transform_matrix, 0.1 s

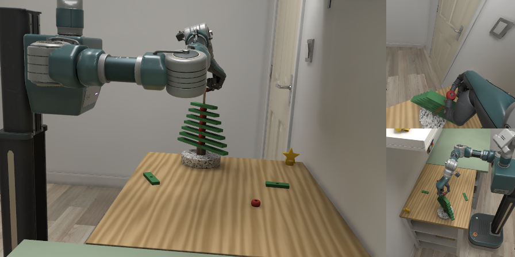R 438 225 252, -18 18 -97, 72 70 0, 9, tips 18 29 107, 18 62 108, 7 44 68, -10 41 61, -21 40 55. Base. Camera 470 -1115 409, -5 98 -21, 100 6 5
matrix: -0.674 0.715 -0.183 0.438 0.691 0.699 0.184 0.225 0.260 -0.002 -0.966 0.252; gripper: 0.009; thumb: 0.018 0.029 0.107; index: 0.018 0.062 0.108; middle: 0.007 0.044 0.068; ring: -0.010 0.041 0.061; little: -0.021 0.040 0.055
base: 0.000 0.000 0.000

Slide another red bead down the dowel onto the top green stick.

matrix: -0.674 0.715 -0.183 0.437 0.691 0.699 0.185 0.225 0.260 -0.002 -0.966 0.241; gripper: 0.006; thumb: 0.018 0.030 0.106; index: 0.018 0.058 0.107; middle: 0.007 0.044 0.069
